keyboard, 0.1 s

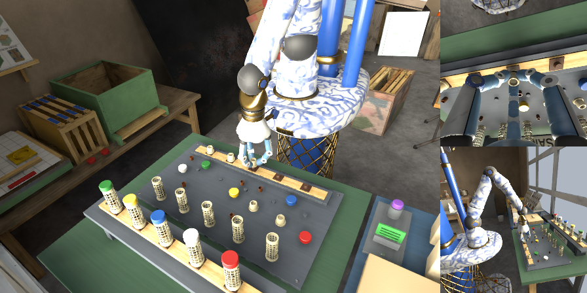R 50 524 618, -1 100 1, 22 1 -97, 13, tips 0 -14 146, 12 7 146, -13 8 146. Base. Camera 566, -5 60 80, 100 9 0

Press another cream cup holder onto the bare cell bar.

> f3 x13
